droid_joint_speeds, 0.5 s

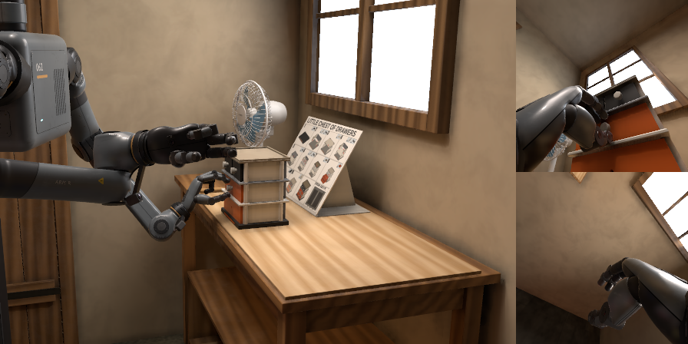R joints -1 73 -33 128 -52 -72 21, 518 -357 1098, 52 -85 12, 83 53 15, 50, tips 17 14 124, 27 80 125, 6 80 125, -13 40 67. L joints 0 41 -44 68 -100 -92 167, 500 352 862, 95 30 0, 9 -27 -96, 25, tips 17 -26 124, 25 -67 125, 6 -68 125, -13 -40 66. Torso joints 675. Base. Camera 590 -1274 1262, 1 98 -21, 100 0 1

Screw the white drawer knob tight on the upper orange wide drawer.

[0.00, 0.00, 0.00, 0.00, 0.00, 0.00, 0.00, 0.48, 0.000, 0.000, 0.000, 0.000, 0.000, 0.000, 0.000, 0.000, 0.000, 0.000, 0.000, 0.000, 0.01, -0.01, 0.00, -0.01, 0.01, 0.01, 0.03, 0.83, -0.001, -0.011, 0.000, -0.002, 0.011, 0.000, 0.000, 0.009, 0.000, 0.000, 0.000, 0.000, 0.000, 0.000, 0.000, 0.000]
